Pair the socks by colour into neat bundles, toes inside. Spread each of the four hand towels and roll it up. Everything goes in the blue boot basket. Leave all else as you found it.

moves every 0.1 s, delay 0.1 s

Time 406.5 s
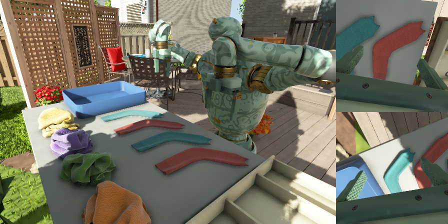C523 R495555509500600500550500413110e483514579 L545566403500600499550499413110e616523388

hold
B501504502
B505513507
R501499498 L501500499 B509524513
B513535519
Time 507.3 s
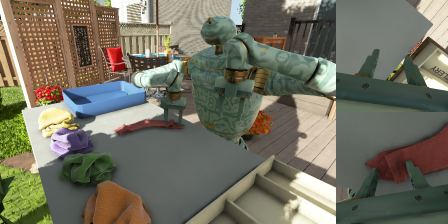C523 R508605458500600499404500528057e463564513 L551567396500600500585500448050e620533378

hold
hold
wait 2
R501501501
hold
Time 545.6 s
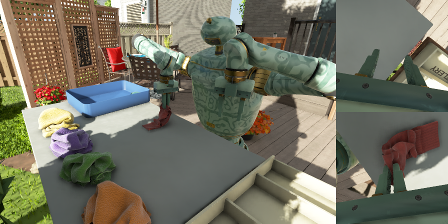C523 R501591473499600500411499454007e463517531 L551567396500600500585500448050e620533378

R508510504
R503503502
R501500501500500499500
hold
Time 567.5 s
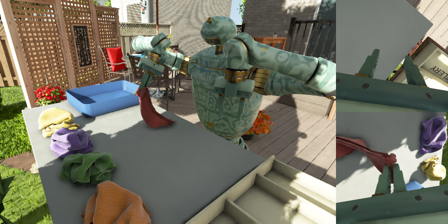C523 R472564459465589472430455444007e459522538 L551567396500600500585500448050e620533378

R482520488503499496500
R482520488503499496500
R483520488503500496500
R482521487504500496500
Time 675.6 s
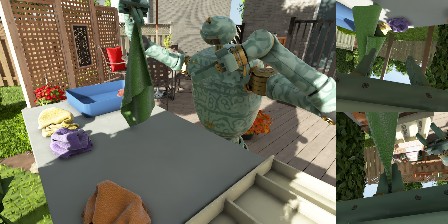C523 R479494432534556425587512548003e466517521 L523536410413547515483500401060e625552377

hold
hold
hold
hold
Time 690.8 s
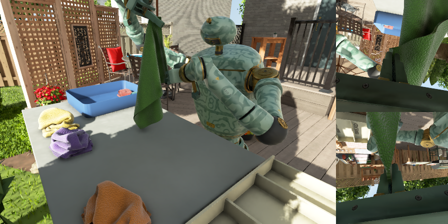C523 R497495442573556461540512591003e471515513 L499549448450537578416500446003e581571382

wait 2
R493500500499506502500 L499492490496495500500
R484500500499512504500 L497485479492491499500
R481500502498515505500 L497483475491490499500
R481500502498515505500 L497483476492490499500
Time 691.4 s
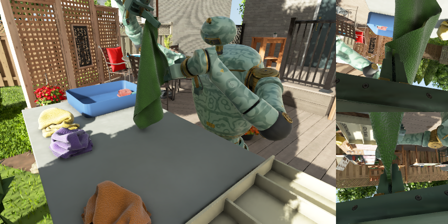C523 R491496441564558450552516584003e468516518 L498544440443544569422495438003e583563379

R480500501498515505500 L497482475492490499500
R480500500498515505500 L498482474492490499500
R481500501498515505500 L498482475491490500500
R481500501498515505500 L498482475491490500500
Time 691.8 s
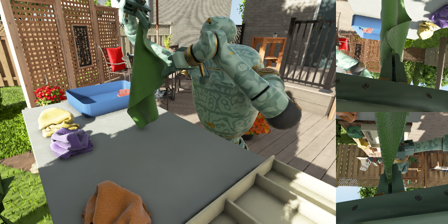C523 R483496441546560435568522570003e465517525 L497536429434553554431488428003e585553377

R480499502498515505500 L498482475491490499500
R480500502498515505500 L497482475492490499500
R480505499498514505500 L494481476491491500500
R480510496499512505500 L492481479490492501500
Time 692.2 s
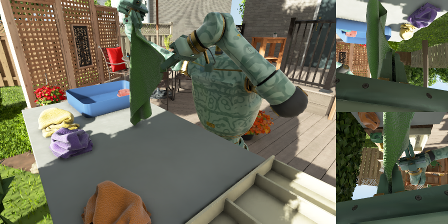C523 R474497441526561425580530552003e462518530 L495528418429560537442479421003e586543378

R480512495499511505500 L490482480489492501500
R480512495499511505500e495509503 L490482480489492501500
R480511495499511505500 L490482480489493502500
R480512495499511505500 L490481479489493502500
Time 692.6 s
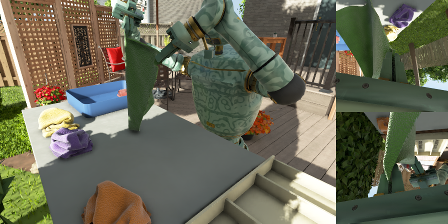C523 R465503439509561421585536538003e461522532 L490521409425563519451465420003e582535380

R480512496499512506500 L490481479489493501500
R480511496499512506500 L491481479489493501500
R480511497499511505500 L491480478489492502500
R481510498499510505500 L492482479490492502500
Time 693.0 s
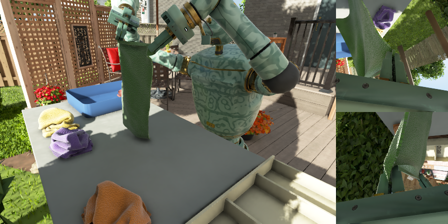C523 R456508436492559420587543523003e459525533 L485513400423564501459452422003e578528383

R486506500500508504500 L497488486494495501500
hold
L504497495
L504498495499498500500
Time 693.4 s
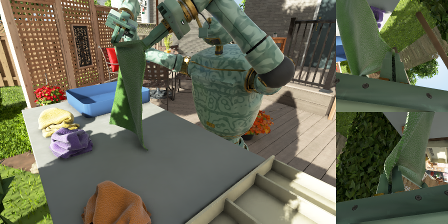C523 R454510434486558420587545517003e459526534 L483510398422563496462448424003e577526385

R496500505
hold
hold
hold
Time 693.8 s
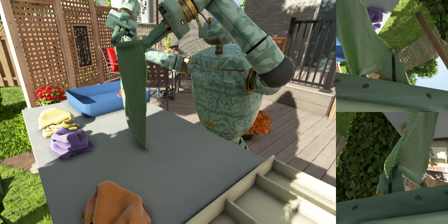C523 R454510435486558419587545517003e459526534 L483510398422563495462447424003e577526385

hold
hold
R491495495501503503500 L499494485497497501500
R486491485501505505500 L495489475494495502500
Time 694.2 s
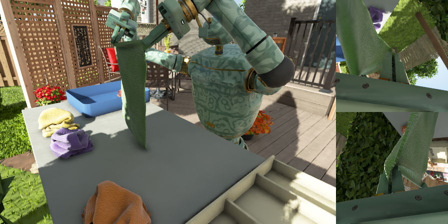C523 R453509433485557419587546517003e459525532 L482509396422562494463446424003e576526385

R485490481501506506500 L494487470493494502500
R485490482500507506500 L494487470493494502500
R484489482500507506500 L494487471493494502500
R483490483500507506500 L494488471493494502500
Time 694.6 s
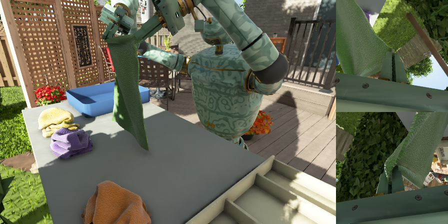C523 R448505423476555420585552511003e464520523 L477505386421560484468439428003e572523388

R484495486500506506500 L495492474493494502500
R486499491500505505500 L496497479494495502500
R485501493500505504500 L496500481495496502500
R485502493500505504500 L496500481496496502500
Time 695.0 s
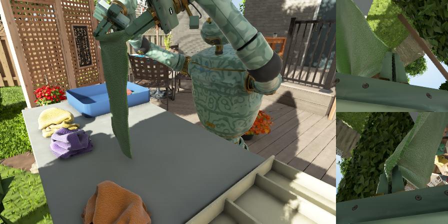C523 R443504415469552420582557505003e467519516 L473504378421556477472433432004e569523389

R486502493500504504500 L497500480496495502500
R486502494500504504500 L497501480496495502500
R485502494501505504500 L497501481496496502500
R485502493501505504500 L497500480496496501500
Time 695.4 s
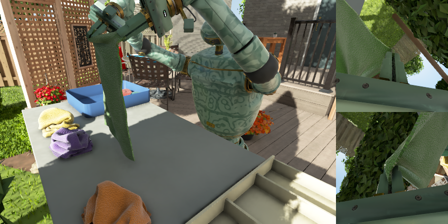C523 R440505410465549421580560502003e469520512 L469505373420553472476429434004e567525390

R485502493500505504500 L497500479495495501500
R485502495500505504500 L498501481495496502500
R490506501 L502505487497497501500
R496509507 L508508493
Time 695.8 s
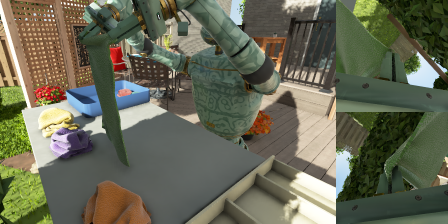C523 R437507405461547421578563499003e471521508 L466506368419550469478425437004e566526390

R498510510502502501500 L510510497500497499500
R499512511503502500500 L511510498
R503514513504501500500 L515513501500498497500
R507515516504500499500 L519515504500499496500
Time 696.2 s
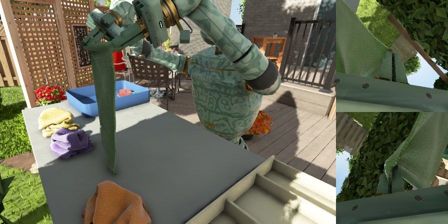C523 R439512407462548421578563500003e467524512 L469512370420552469477426436004e569530387

R509516518505500499500 L521514505500500496500
R510516518505500499500 L521515506501500496500
R510516518505500499500 L520516506501499495500
R510516519506500499500 L520516506500499495500
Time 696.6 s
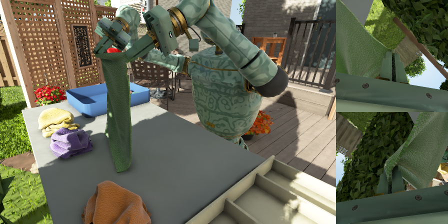C523 R446518412466552422579561506003e463527518 L475518375422556472472429436004e575533383

R511519519506499499500 L522518508501499495500
R513522519506499498500 L523521508502500494500
R514524520507499498500 L523523509501500494500
R514524521507499498500 L524523509501500494500
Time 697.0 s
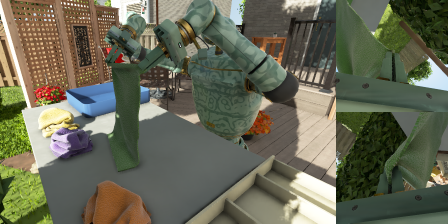C523 R454527419470558424581558512003e460531523 L483527381425562475465432435003e581537380

R514523520507499498500 L524523510501500493500
R514524520507498498500 L523523510501500493500
R514524520507498498500 L523523509502500494500
R515524520507498498500 L523523510502500493500
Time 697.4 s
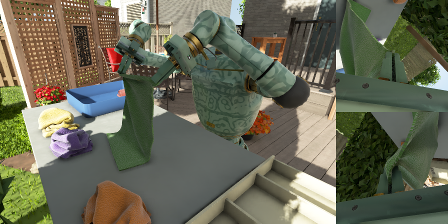C523 R462538425476563426582554520003e457535528 L491538388430568480458437434003e588540378

R515524520507499498500 L524523510501500493500
R515524520507499497500 L524523510501500494500
R516524520507498497500 L523523510501500494500
R516523520507498498500 L523523510501501493500
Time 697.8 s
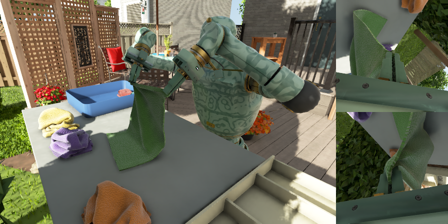C523 R470548432482569430583548527003e456539532 L500548394435574483452443434003e594542376

R515523521507498498500 L523523511501501493500
R516524520507498498500 L523523511501500493500
R516524520507498498500 L523523511501500493500
R515524520508498498500e498502509 L523523511501501493500
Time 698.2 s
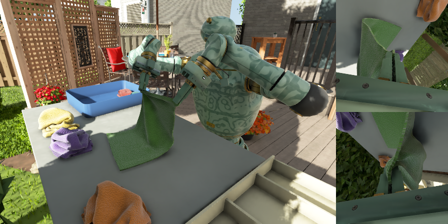C523 R478558439488574434584543533003e455543536 L508558401441580488445449434003e599544375

R515524520508498498500 L523523511501501493500
R516524520508498498500 L523523510501500493500
R516524520508498498500 L523523511501500493500
R516524520508497498500 L522523512501501492500
